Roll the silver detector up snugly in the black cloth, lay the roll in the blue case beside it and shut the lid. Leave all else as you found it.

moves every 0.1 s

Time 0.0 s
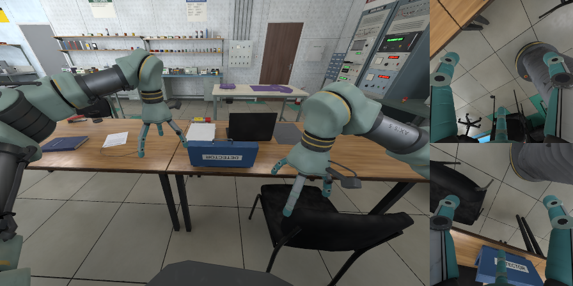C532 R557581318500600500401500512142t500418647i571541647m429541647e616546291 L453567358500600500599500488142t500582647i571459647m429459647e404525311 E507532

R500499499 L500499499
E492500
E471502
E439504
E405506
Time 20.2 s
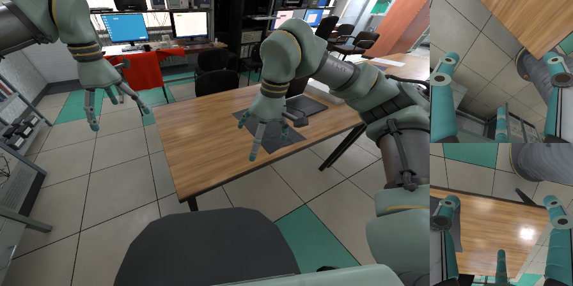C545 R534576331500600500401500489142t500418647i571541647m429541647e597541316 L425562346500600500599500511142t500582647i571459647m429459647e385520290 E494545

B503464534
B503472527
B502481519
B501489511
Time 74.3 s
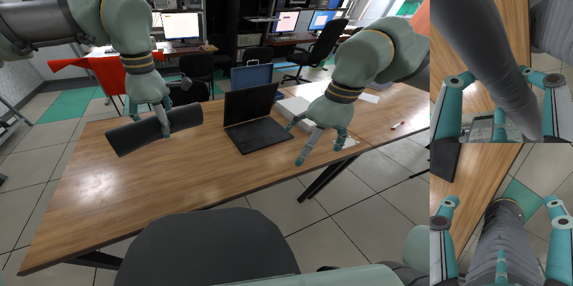C545 R569575324500600500537500407142t500418646i571541647m429541647e627533289 L461563329500600500561500421053t500538648i526481647m473480647e400512295 E494545

B497509501
B497509500
B497508500
B497507500
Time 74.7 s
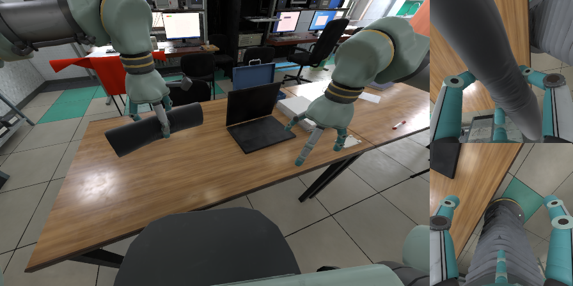C545 R569575324500600500537500407142t500418646i571541647m429541647e627533289 L461563329500600500561500421053t500538648i526481647m473480647e400512295 E494545

B497506500
B498505500
B499503500
B499502500
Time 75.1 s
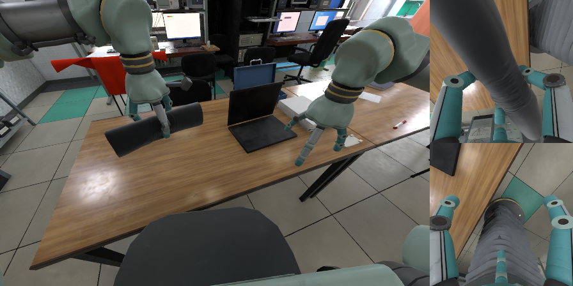C545 R569575324500600500537500407142t500418646i571541647m429541647e627533290 L461563329500600500561500421053t500538648i526481647m473480647e400512295 E494545

hold
hold
B500501500
B499503500
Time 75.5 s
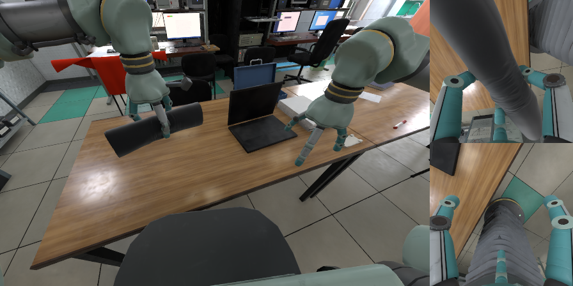C545 R568575324500600500537500407142t500418646i571541647m429541647e627533289 L461563329500600500561500421053t500538648i526481647m473480647e400512295 E494545

B499504500
B498505500
B498506500
B497508500
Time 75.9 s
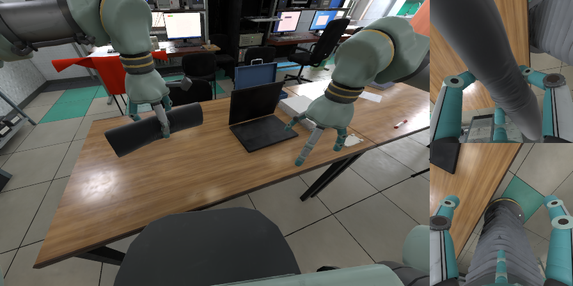C545 R568575323500600500537500407142t500418646i571541647m429541647e627533289 L461563329500600500561500421053t500538648i526481647m473480647e400512295 E494545

B497508500
B496509500
B496509500
B496510500
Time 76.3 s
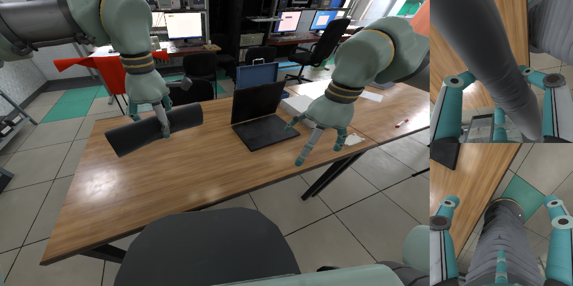C545 R568575323500600500537500407142t500418646i571541647m429541647e627533289 L461563329500600500561500421053t500538648i526481647m473480647e400512295 E494545

B496510500
B496511500
B496511500
B496510500
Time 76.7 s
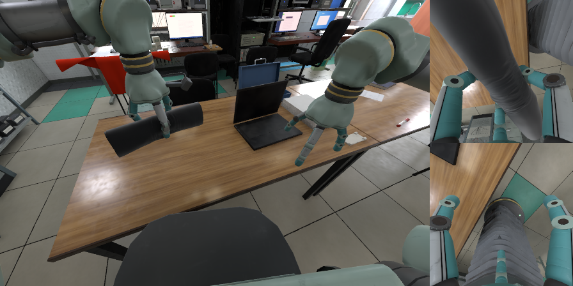C545 R569575324500600500537500407142t500418646i571541647m429541647e627533289 L461563329500600500561500421053t500538648i526481647m473480647e400512295 E494545

B496510500
B496509500
B497509500
B497508501
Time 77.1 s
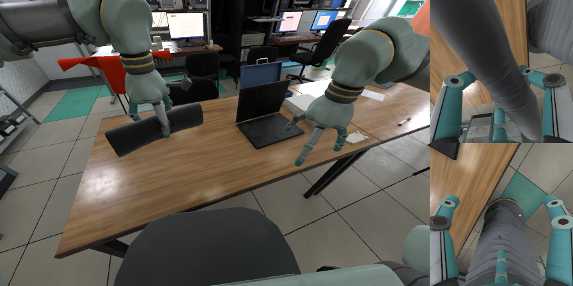C545 R569575324500600500537500407142t500418646i571541647m429541647e628533290 L461563329500600500561500421053t500538648i526481647m473480647e400512295 E494545

B497507500
B497506500
B498505500
B499504500
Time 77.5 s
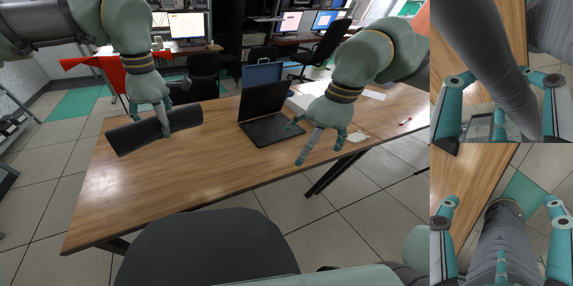C545 R569575324500600500537500407142t500418646i571541647m429541647e627533290 L461563329500600500561500421053t500538648i526481647m473480647e400512295 E494545

B499503500
hold
hold
B500501500
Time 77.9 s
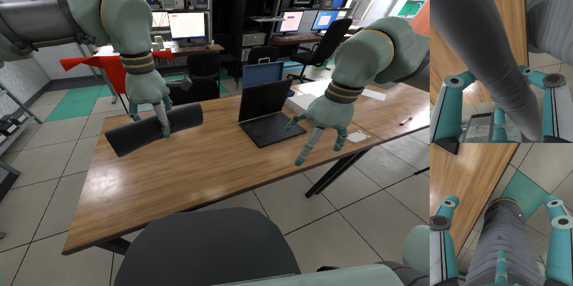C545 R569575324500600500537500407142t500418646i571541647m429541647e628533289 L461563329500600500561500421053t500538648i526481647m473480647e401512295 E494545

B499502500
B499504500
B498505500
B498506500
